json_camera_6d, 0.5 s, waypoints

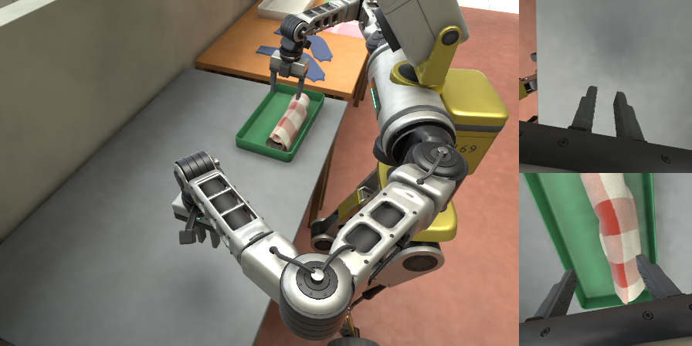R 85 -264 1127, -6 67 74, 91 34 -24, 78. L -109 143 752, 0 69 72, -92 -28 27, 23. Base. Camera 1582, -1 -69 -72
{"right": {"position": [0.085, -0.264, 1.127], "rotation": [0.415, -0.655, 0.631, 0.908, 0.342, -0.242], "gripper": 0.078}, "left": {"position": [-0.109, 0.143, 0.752], "rotation": [-0.393, 0.664, -0.636, -0.920, -0.282, 0.274], "gripper": 0.023}, "base": [0.000, 0.000, 0.000]}

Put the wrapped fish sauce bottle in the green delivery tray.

{"done": true}
